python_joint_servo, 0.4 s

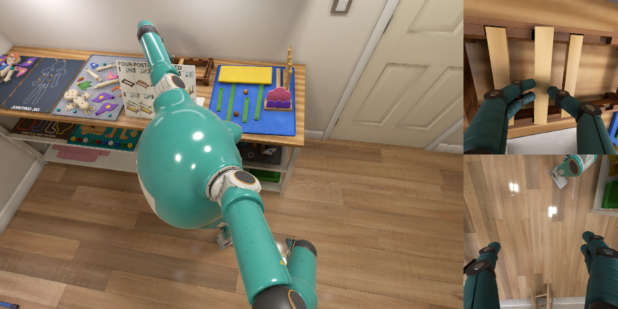R joints 64 134 -113 144 69 -36 -22, 112 -455 64, 1 1 -100, 64 77 1, 126, tips 0 -75 146, 12 74 147, -12 74 147. L joints 52 99 -129 40 13 64 -128, 170 809 74, 20 -9 -98, 73 -65 21, 18, tips 0 19 145, 12 -16 146, -12 -15 146. Torso joints 472. Base. Camera -80 -458 1024, 22 46 -86, 85 -52 -5
right.servo_j([1.124, 2.338, -1.964, 2.509, 1.209, -0.630, -0.383])
right.gripper.move(0.126)
right.move_thumb(0.000, -0.075, 0.146)
right.move_index(0.012, 0.074, 0.147)
right.move_middle(-0.012, 0.074, 0.147)
left.servo_j([0.913, 1.733, -2.256, 0.704, 0.232, 1.124, -2.242])
left.gripper.move(0.018)
left.move_thumb(0.000, 0.019, 0.145)
left.move_index(0.012, -0.016, 0.146)
left.move_middle(-0.012, -0.015, 0.146)
torso.move(0.472)
base.move(0.000, 0.000, 0.000)

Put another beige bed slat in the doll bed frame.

right.servo_j([1.124, 2.335, -1.966, 2.508, 1.207, -0.630, -0.381])
left.servo_j([0.761, 1.648, -2.154, 0.532, 0.243, 1.252, -2.199])
left.gripper.move(0.003)
left.move_thumb(0.000, -0.006, 0.133)
left.move_index(0.012, 0.003, 0.138)
left.move_middle(-0.012, 0.005, 0.137)
